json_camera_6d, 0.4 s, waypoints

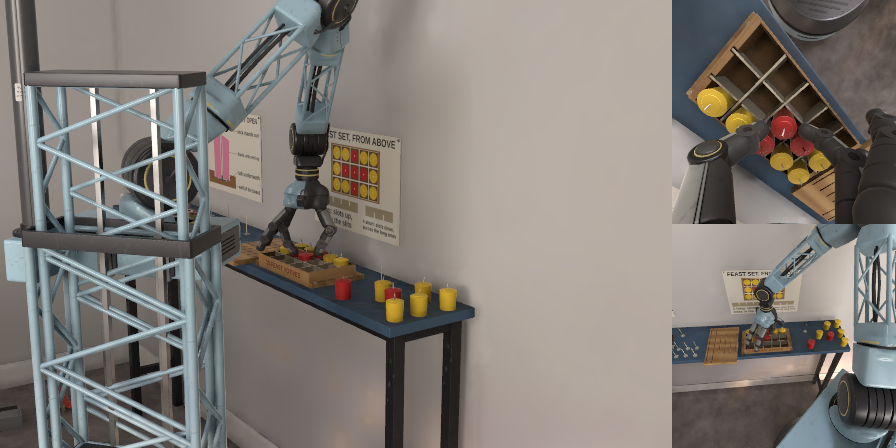R -76 59 2253, -2 98 21, -98 -6 17, 40, tips 0 -33 176, 30 110 167, 0 30 178, -30 111 168. Camera 609, 0 -98 -22
{"arm": {"position": [-0.076, 0.059, 2.253], "rotation": [-0.181, 0.203, -0.962, -0.983, -0.058, 0.173], "gripper": 0.040, "thumb": [0.000, -0.033, 0.176], "index": [0.030, 0.110, 0.167], "middle": [0.000, 0.030, 0.178], "ring": [-0.030, 0.111, 0.168]}}

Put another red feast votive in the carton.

{"arm": {"position": [-0.051, 0.046, 2.187], "rotation": [-0.181, 0.202, -0.962, -0.983, -0.059, 0.173], "gripper": 0.047, "thumb": [0.000, -0.036, 0.176], "index": [0.030, 0.124, 0.157], "middle": [0.000, 0.034, 0.178], "ring": [-0.030, 0.124, 0.158]}}
